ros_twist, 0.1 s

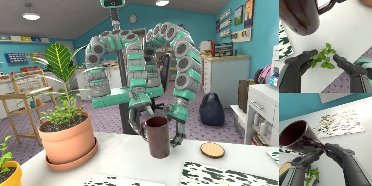R 738 -76 112, 72 -19 -66, -46 -85 -25, 3, tips 0 -13 145, 12 5 146, -12 9 146. L 724 27 32, 15 -51 -85, -96 -28 -1, 39, tips 0 28 146, 12 -28 146, -12 -28 146. Camera 1196 -185 380, -94 23 -26, 27 96 -11

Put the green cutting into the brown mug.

right_twist: {linear: {x: 0.000, y: 0.000, z: 0.000}, angular: {x: 0.00, y: 0.00, z: 0.00}}
right_gripper: {position: 0.000}
right_thumb: {thumb_x: 0.000, thumb_y: 0.000, thumb_z: 0.000}
right_index: {index_x: 0.000, index_y: 0.000, index_z: 0.000}
right_middle: {middle_x: 0.000, middle_y: 0.000, middle_z: 0.000}
left_twist: {linear: {x: -0.017, y: 0.016, z: 0.193}, angular: {x: -0.04, y: 0.00, z: 0.00}}
left_gripper: {position: 0.024}
left_thumb: {thumb_x: 0.000, thumb_y: 0.000, thumb_z: 0.000}
left_index: {index_x: 0.000, index_y: 0.000, index_z: 0.000}
left_middle: {middle_x: 0.000, middle_y: 0.000, middle_z: 0.000}
